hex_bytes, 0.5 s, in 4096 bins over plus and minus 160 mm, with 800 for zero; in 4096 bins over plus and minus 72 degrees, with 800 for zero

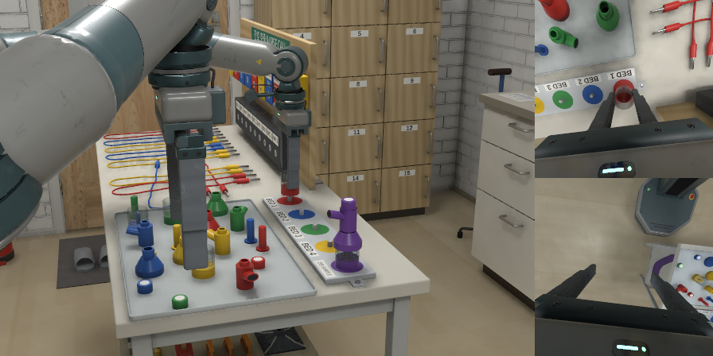R -92 289 694, 0 100 0, -23 0 97, 128. L 44 478 1438, 0 100 0, -23 0 97, 40. Base. Camera 540, 0 31 95, 100 1 0

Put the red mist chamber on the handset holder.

8047FE7FE80080080000080880595F800800800C34800800800
